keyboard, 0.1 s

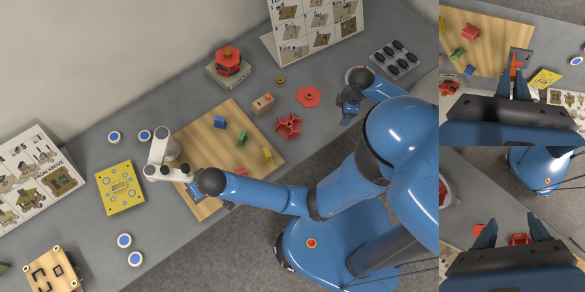R 382 1266 680, 0 100 0, -12 0 -99, 64. L -116 1166 388, -20 94 28, -82 0 -57, 13. Base. Camera 1400, -5 91 41, 100 5 0

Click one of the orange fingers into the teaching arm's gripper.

L> x13
